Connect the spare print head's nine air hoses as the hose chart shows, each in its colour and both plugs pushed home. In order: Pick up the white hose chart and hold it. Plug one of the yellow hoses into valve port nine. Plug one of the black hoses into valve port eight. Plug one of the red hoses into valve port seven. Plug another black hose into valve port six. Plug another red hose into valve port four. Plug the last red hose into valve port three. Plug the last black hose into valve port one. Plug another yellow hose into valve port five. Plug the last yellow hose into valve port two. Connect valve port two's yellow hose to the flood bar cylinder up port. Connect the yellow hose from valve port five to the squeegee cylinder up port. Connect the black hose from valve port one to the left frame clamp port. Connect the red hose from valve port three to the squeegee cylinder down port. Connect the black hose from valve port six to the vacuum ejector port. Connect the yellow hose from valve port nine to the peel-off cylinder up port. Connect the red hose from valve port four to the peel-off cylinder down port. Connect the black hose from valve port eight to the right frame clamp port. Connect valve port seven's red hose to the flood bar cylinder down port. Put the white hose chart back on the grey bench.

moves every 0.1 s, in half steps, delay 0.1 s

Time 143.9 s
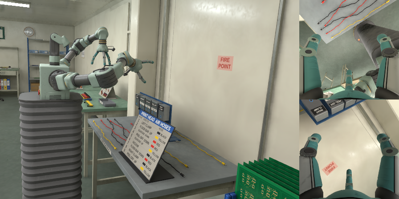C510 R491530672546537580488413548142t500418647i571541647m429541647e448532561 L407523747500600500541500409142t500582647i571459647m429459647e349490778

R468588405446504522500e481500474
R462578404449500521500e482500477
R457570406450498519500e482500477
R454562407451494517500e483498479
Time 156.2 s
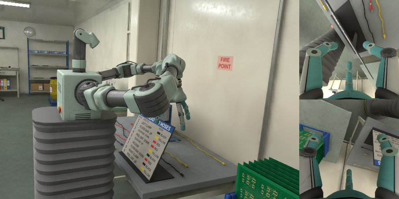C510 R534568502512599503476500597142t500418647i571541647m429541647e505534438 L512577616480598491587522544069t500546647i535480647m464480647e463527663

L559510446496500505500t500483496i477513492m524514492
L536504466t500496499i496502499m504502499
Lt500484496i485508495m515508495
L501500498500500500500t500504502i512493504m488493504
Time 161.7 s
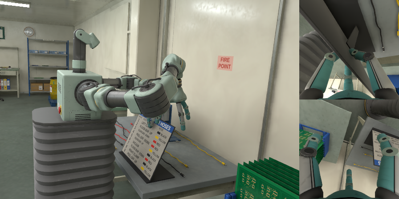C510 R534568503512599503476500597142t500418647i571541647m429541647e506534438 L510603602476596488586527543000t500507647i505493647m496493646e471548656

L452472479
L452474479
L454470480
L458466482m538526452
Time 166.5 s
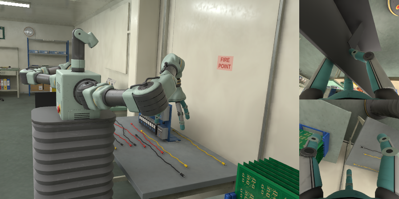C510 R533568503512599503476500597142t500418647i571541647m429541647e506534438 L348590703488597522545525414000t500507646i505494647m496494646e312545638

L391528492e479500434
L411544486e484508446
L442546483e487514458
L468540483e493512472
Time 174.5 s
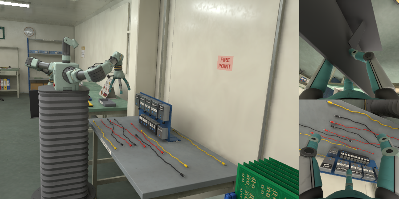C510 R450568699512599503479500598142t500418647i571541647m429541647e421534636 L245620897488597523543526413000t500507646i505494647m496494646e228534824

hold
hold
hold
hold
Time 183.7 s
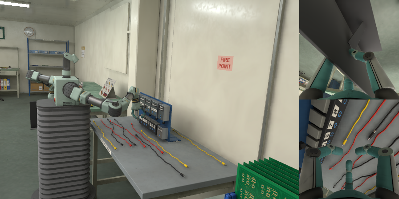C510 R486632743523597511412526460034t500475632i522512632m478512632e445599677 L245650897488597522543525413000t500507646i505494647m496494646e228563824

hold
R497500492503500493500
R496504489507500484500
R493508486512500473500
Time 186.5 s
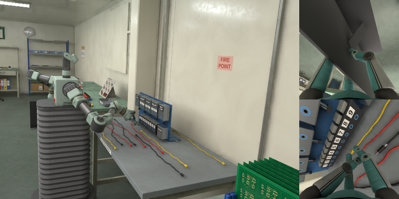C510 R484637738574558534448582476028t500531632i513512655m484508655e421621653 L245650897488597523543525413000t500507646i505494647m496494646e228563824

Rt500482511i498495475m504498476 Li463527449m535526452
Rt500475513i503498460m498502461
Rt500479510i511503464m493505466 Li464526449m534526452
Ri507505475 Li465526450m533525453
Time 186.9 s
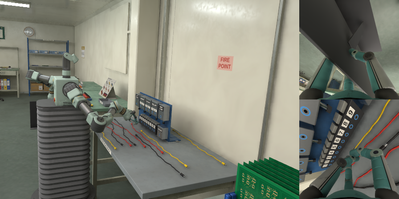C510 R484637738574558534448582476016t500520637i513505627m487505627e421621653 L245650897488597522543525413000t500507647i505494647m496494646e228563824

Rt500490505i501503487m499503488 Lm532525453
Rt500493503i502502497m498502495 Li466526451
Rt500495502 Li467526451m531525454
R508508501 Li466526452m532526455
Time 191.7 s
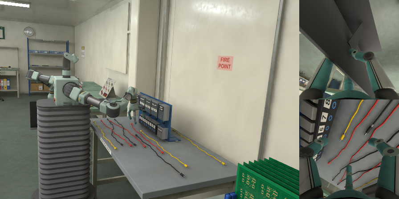C510 R482632742512598516411518458103t500437647i550529647m450529647e444597673 L245650897488597522542525413000t500507646i505494646m496494645e228563824

R531496509491500531500t500508500i490494500m510494500
R525496507493500525500t500508500i490494498m510494498
R515496505494500517500t500508500i490494494m510494494
R508496501t500509500i490494490m510494490
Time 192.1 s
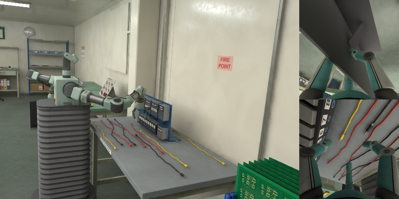C510 R486632744497599512409502458080t500446647i539522646m461522646e447593681 L245650897488597522543525413000t500507646i505494646m496494645e228563824

Rt500509500i489494488m511494488
Rt500511494i490494492m510494492
Rt500512490i492495496m508495496
Rt500512487i498499498m502499498
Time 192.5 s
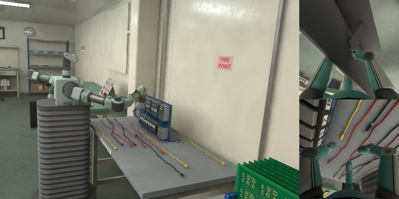C510 R486631744495599511409500458048t500461642i525514633m475514633e448592684 L245650897488597522543525413000t500507646i505494646m496494645e228563824

Rt500512491i497499499m503498499
Rt500509496i498499500
Rt500506499i499500500m501500500
Rt500501501i491494495m509495495
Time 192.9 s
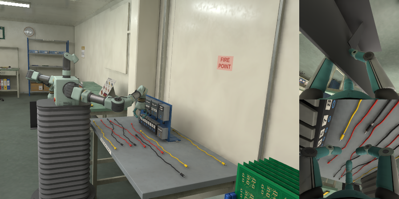C510 R487631744495599511409500458036t500473633i522513633m478513632e448592684 L245650897488597522543525413000t500507646i505494646m496494645e228563824

Rt500495501i499500500m501500500
Rt500501499m499501501
hold
Rt500504499i502501501m498501501
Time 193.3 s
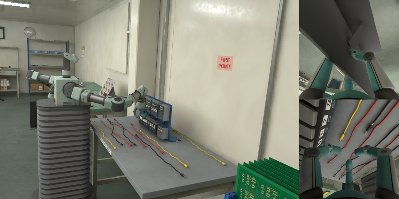C510 R487631744495599511409500458034t500472633i520512632m480512632e448592684 L245650897488597522543525413000t500507646i505494646m496494645e228563824

hold
hold
R506518496500496496500
R513542499498492490500
R522572501495486482500
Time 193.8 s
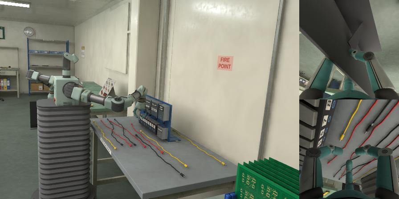C510 R487633744496599510410501457033t500475633i521513633m479512632e448594684 L245650897488597522543525413000t500507646i505494646m496494645e228563824

R527594503493484477500
R527608503494484475500e477590518
R523612502495486478500
R513598499498490484500
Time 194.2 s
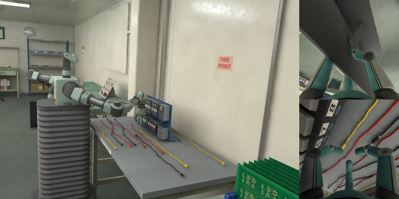C510 R492649745507600507415510449033t500475633i521513633m479512632e445608687 L245650897488597522543525413000t500507646i505494646m496494645e228563824

R506578496
R502556496
R501542498
R501526498500500500500
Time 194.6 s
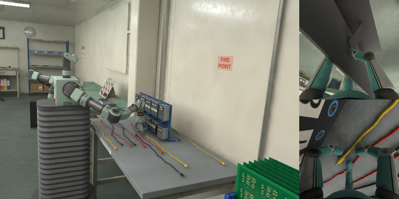C510 R493662745512599506417514446033t500475633i521513633m479512632e442614687 L245650897488597522543525413000t500507646i505494646m496494645e228563824

hold
Rm499500502
Ri501501502
hold
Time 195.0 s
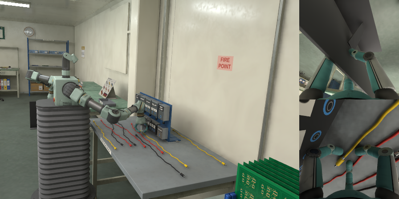C510 R493663745512599507417514445033t500475633i521512631m479512631e442615688 L245650897488597522543525413000t500507646i505494646m496494645e228563824

Rm498500503
Rt500505500i497499502m502498502
hold
Rt500505500i497498502
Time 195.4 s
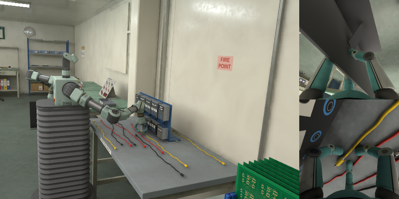C510 R493663745512599507417514445032t500476633i521512631m479512631e442615688 L245650897488597523543525413000t500507646i505494646m496494645e228563824

Rt500504500i497498501m502498501
Rt500503500i497498501
Rt500503500i497499501m502498501
Rt500504500i497499501
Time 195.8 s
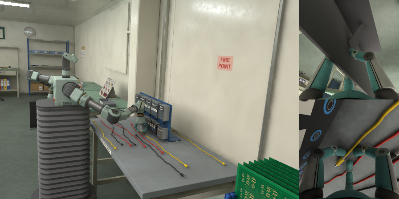C510 R493663745512599507417514445024t500482633i516509631m480512631e442615688 L245650897488597523543525413000t500507646i505494646m496494645e228563824

Ri497499501
Rt500504500i497499501m498500502
Rt500504500i497498501
Rt500504500i497498501
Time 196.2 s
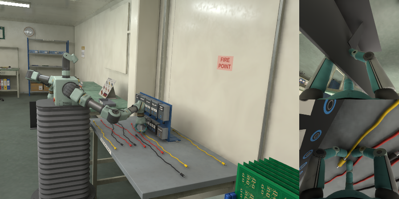C510 R493663745511599507417514445018t500486633i513507632m481512631e442615688 L245650897488597522543525413000t500507646i505494646m496494645e228563824

Rt500504500i497498501m498500502
Rt500505500i497498501
Rt500505499i496498501m498500502
Rt500502498i498498499m501499500
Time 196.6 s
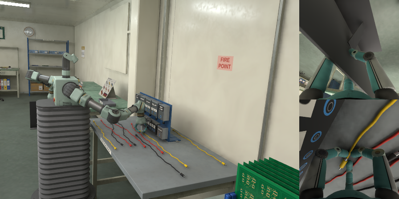C510 R493663745512599507417514446016t500490634i511507632m479513631e442615688 L245650897488597523543525413000t500507646i505494646m496494645e228563824

Rt500505495i494495496m506496498
Rt500509493i490493492m510493495
Ri489493493
hold
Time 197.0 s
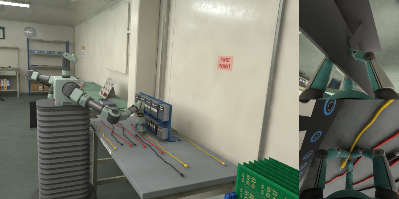C510 R493663745512599507417514446014t500490633i511506631m481512630e442615688 L245650897488597522543525413000t500507646i505494646m496494645e228563824

hold
R500510496m503497499
R500502496
R501492494
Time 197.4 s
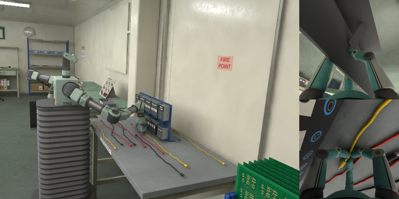C510 R493663745512599507417514446010t500491633i510507631m486510628e442615688 L245650897488597522543525413000t500507646i505494646m496494645e228563824

R501482494t500509494m504496499
R501470492i489493493
R502456490i490494494m502497499
R501446487t500506496i493495496m497499501
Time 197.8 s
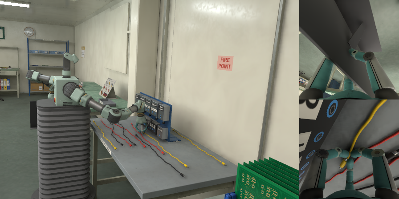C510 R494660745512599506417514446008t500491633i510506632m489509628e443612687 L246650897488597522542525413000t500507646i505494646m496494645e228563824

R502440486i494496497m496499502
R504446486t500506496
hold
Ri493495496
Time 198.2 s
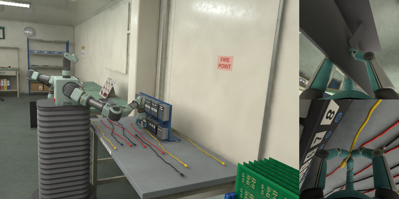C510 R494652743512599506417514446009t500491634i510507633m488510629e444608685 L245650897488597522543525413000t500507646i505494646m496494645e228563824

R500496496
hold
hold
R499496493500510500500
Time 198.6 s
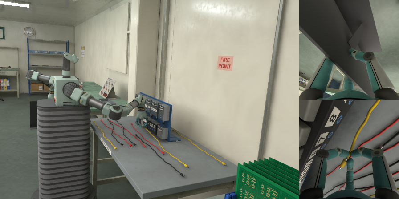C510 R494650743512599506417514446009t500491634i510507633m487510630e445607685 L245650897488597522543525413000t500507646i505494646m496494645e228563824

R499494488499520502500
R497494481499532502500
R497492477500538504500
R496492474500544504500
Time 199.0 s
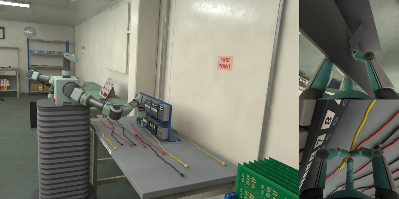C510 R494650741512599504411513456009t500491634i510506633m487510630e445605684 L245650897488597522542525413000t500507646i505494646m496494645e228563824

R496492474500546504500
R496492474501546503500
R496492474501546503500
R496490474500546504500
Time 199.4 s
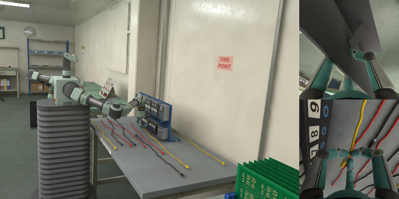C510 R494649738511599502403511479009t500491634i510506633m487510630e445603682 L245650897488597522543525413000t500507646i505494646m496494645e228563824

R496492474500546504500
R495490476502546505500
R496492474503546503500e498492486
R494490473503546503500
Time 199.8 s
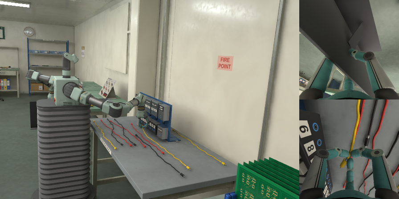C510 R493647733508600499401508510009t500491634i510506633m487510630e445600679 L245650897488597522543525413000t500507646i505494646m496494645e228563824

R494492473503546503500
R496492474503546503500
R496492474503546503500
R498492475503546503500
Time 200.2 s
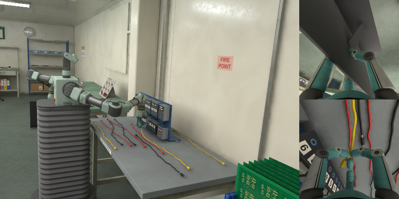C510 R492646729506600499407506537009t500491634i510506633m487510630e445598676 L245650897488597522543525413000t500507646i505494646m496494645e228563824

R498492475503546503500
R498492475504546502500
R499494473504546502500
R500494476504546502500
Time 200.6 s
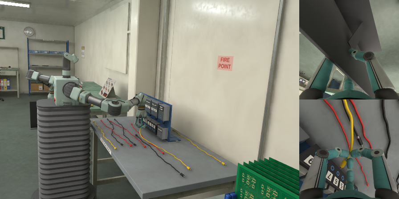C510 R492645725504600499421504561009t500491634i510506633m487510630e444596672 L245650897488597522543525413000t500507646i505494646m496494645e228563824

R502496477504546502500
R504498477504546502500
R505500478504546502500
R509502480504546502500
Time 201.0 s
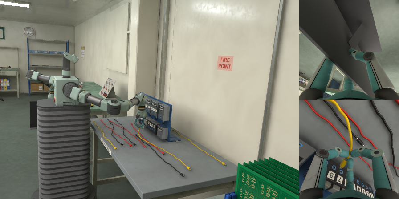C510 R492645722504600500437502578009t500491634i510506633m487510630e444594670 L245650897488597522543525413000t500507646i505494646m496494645e228563824

R516508483504544502500
R531520494504534500500
R541530505503522499500
R546536514
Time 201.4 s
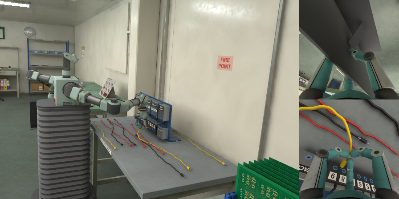C510 R496647720503600501461500592009t500491634i510506633m487510630e444595672 L245650897488597522543525413000t500507646i505494646m496494645e228563824

R543534517500506500500
R528522510t500507495i492495495m499497499
R514510504t500508494i491495494m500497499
Rt500507495i492495495m499497500
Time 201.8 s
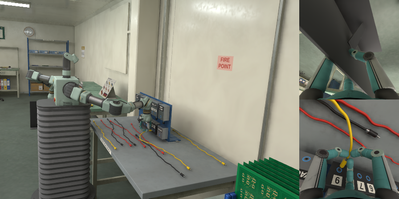C510 R502652723502600501464500593009t500491634i510506633m487510630e446597678 L245650897488597522542525413000t500507646i505494646m496494645e228563824

Rt500506496i493496496m498498501
hold
hold
Rt500507496
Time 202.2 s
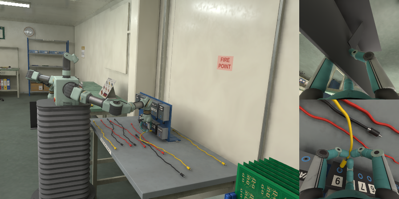C510 R503653723503600501465500594009t500491634i510506633m487510630e446597679 L245650897488597522543525413000t500507646i505494646m496494645e228563824

R502498496501498498500
R503496497501494498500
R507498499t500507495
R508500501m499497500
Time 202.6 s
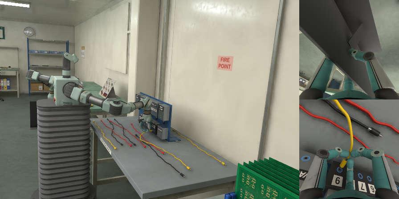C510 R503653723504600501463500593009t500491635i510506633m487511630e446597679 L245650897488597522543525413000t500507646i505494646m496494645e228563824

R509500504
R509500504
R508502501
R510502502t500508495i492495496m499497500
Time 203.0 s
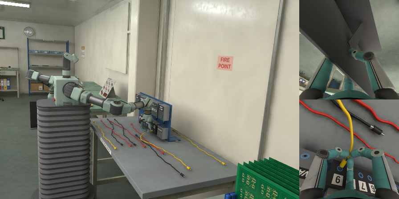C510 R505653724504600501462500592008t500491635i510506633m488510630e446597681 L245650897488597522543525413000t500507646i505494646m496494645e228563824

R510502502t500509494i491494494m499497499
R512502503t500510493i489493493m500496498
R512500503501502498500t500511492i488492492m500495498
R512498503504502491500i487492491m500495498
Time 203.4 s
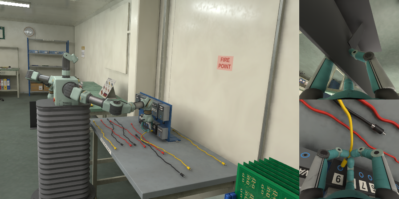C510 R505653724505600502461500592006t500492635i510507633m492510629e447598682 L245650897488597523543525413000t500507646i505494646m496494645e228563824

R512496503509502484500t500512491i486491490m500495499
R512494503512502479500i485490490
R509492504511500481500t500512491
R508492506
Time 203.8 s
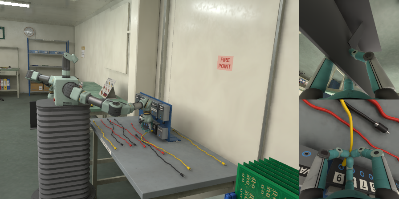C510 R506653724514599506462500592002t500492635i510506634m494505626e444600675 L245650897488597523542525413000t500507646i505494646m496494645e228563824

Rt500513491
Rt500513490m500499500
hold
Rt500513490i484490488
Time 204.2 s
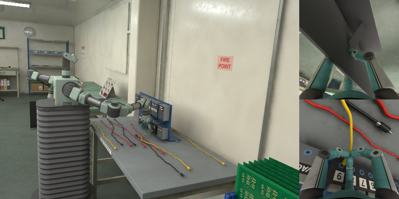C510 R506653725517598508461500592002t500493636i510507635m493505627e444600674 L245650897488597523543525413000t500507646i505494646m496494645e228563825

Rm501498500
R507494503
R500494500
R487494494
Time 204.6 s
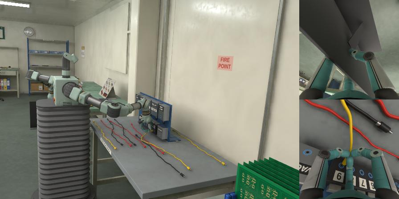C510 R506653725517598508461500592002t500493636i510507635m493505627e444600674 L245650897488597523543525413000t500507646i505494646m496494645e228563825

R474496489
R463500481t500512491i486490489m499499500
R467500481
Ri485490489m500498500
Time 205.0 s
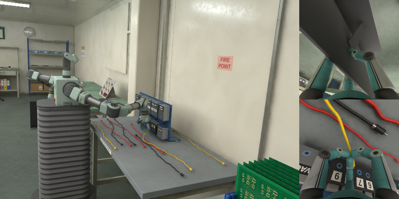C510 R503653724518598508461499592002t500494636i509507635m493506627e442600670 L245650897488597522543525413000t500507646i505494646m496494645e228563824

hold
hold
R501498498m501497499
Rt500512490i484489488
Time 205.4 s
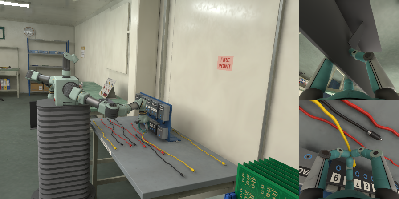C510 R501653722518598508461499592002t500494636i509507635m493506628e441600668 L245650897488597522543525413000t500507646i505494646m496494645e228563824

Rm502497499
Rt500513490
R497498497
R492494499499494502500
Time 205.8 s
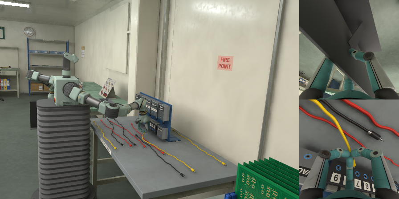C510 R501652722518598508461499592002t500494636i509507635m493506628e441600668 L245650897488597522543525413000t500507646i505494646m496494645e228563824

R485490500498486504500i483489487
R475484502498474504500
R468480503498466505500
R463480505496460505500
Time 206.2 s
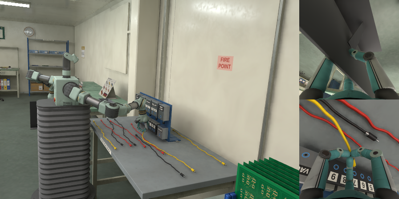C510 R498651723516598509455499589002t500494636i509507635m493506628e441599667 L245650897488597522543525413000t500507646i505494646m496494645e228563824

R461480509496458505500
R461484513496456505500
R463488519496456505500
R465492524498456504500
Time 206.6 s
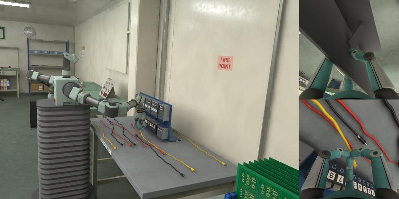C510 R492648725511599509435500576002t500494636i509507635m493506628e441598666 L245650897488597522543525413000t500507646i505494646m496494645e228563824

R466498526498456504500
R468502532499456502500
R469504534500456500500
R471506535500456500500e504520521
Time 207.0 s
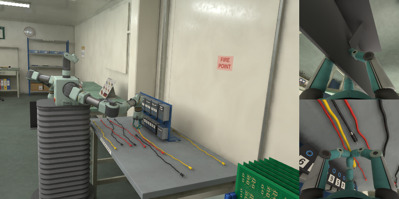C510 R486648730507599510417500556002t500494636i509507635m493506628e441598667 L245650897488597522543525413000t500507646i505494646m496494645e228563824

R470506537500456500500
R471508535500456500500
R473508536502456501500
R474512534502458501500
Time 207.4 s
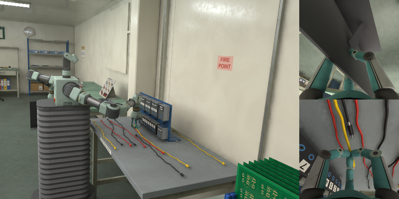C510 R481649737504599511405500532002t500494636i509507635m493506628e442601671 L245650897488597522543525413000t500507646i505494646m496494645e228563824

R475520531500460500500
R480532524500470500500
R487540514500480500500
R493546506
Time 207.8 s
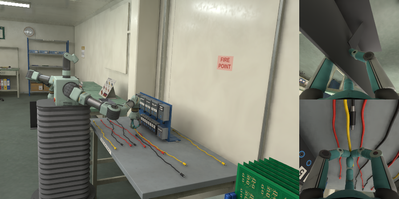C510 R476654743501599512400500507002t500494636i509507635m493506628e442606675 L245650897488597522543525413000t500507646i505494646m496494645e228563824

R496544500i484488487
R499530497t500506492i491492491m498499500
Rt500492496i503499495m491503503
Rt500483498i512505497m486506505
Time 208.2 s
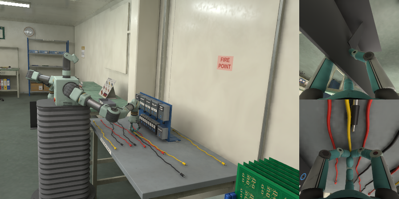C510 R476660744500599512400499505002t500494636i509507635m493506628e441609676 L245650897488597522543525413000t500507646i505494646m496494645e228563824

Rt500481500i514507499m487507504
R499498497500498500500t500487500i511506501
Rt500496499i504502501
Rm497502501
